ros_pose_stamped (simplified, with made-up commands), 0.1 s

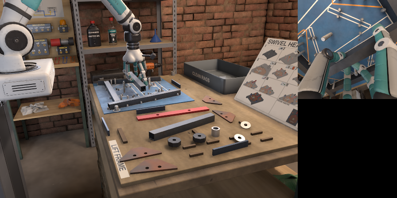R 530 185 82, 0 3 -100, -100 1 0, 20, tips 0 -21 146, 89 -29 145, 10 14 145, -10 14 145, -89 -29 145. Base. Camera 245 -982 394, 27 90 -33, 95 -30 -4
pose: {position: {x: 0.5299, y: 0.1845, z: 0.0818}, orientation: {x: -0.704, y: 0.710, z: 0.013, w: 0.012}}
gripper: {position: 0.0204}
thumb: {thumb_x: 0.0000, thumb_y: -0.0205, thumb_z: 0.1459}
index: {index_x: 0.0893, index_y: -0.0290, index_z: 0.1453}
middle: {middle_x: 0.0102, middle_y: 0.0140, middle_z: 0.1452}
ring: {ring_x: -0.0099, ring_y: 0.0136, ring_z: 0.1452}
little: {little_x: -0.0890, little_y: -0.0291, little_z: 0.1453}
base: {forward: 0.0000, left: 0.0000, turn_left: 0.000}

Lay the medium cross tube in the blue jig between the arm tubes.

pose: {position: {x: 0.5288, y: 0.1846, z: 0.0728}, orientation: {x: -0.707, y: 0.707, z: 0.009, w: 0.014}}
gripper: {position: 0.0054}
thumb: {thumb_x: 0.0000, thumb_y: 0.0089, thumb_z: 0.1248}
index: {index_x: 0.0892, index_y: -0.0291, index_z: 0.1454}
middle: {middle_x: 0.0165, middle_y: -0.0071, middle_z: 0.1367}
ring: {ring_x: -0.0144, ring_y: -0.0112, ring_z: 0.1331}
little: {little_x: -0.0896, little_y: -0.0287, little_z: 0.1445}
base: {forward: -0.0001, left: 0.0001, turn_left: 0.000}
